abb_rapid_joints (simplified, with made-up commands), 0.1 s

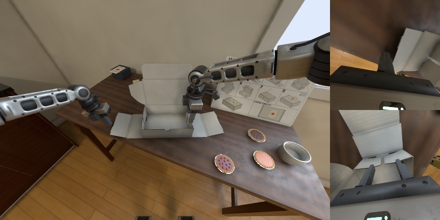R joints 102 24 -123 86 -74 64 -36, 480 -122 87, -2 0 -100, -100 -2 2, 59. L joints 75 55 -96 82 97 -65 25, 477 296 26, 0 -24 -97, 3 -97 24, 0. Torso joints 470. Base. Head 0 46. Camera 119 0 495, 70 0 -72, 0 -100 0
T_ROB_R: MoveAbsJ [101.8,23.7,-123.0,86.3,-74.5,63.9,-35.8], v10, fine, tool0;
T_ROB_R: g_MoveTo 59.1;
T_ROB_L: MoveAbsJ [75.0,55.2,-95.7,81.8,97.2,-65.2,24.5], v10, fine, tool0;
T_ROB_L: g_MoveTo 0.0;
Set_torso [470.4];
Set_base [0.0,0.0,0.0];
Set_head [0.0,45.8];

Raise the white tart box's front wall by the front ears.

T_ROB_R: MoveAbsJ [100.7,23.4,-123.3,85.2,-74.4,63.6,-36.5], v50, fine, tool0;
T_ROB_R: g_MoveTo 59.8;
T_ROB_L: MoveAbsJ [74.3,54.9,-95.7,81.3,97.0,-64.2,24.3], v80, fine, tool0;
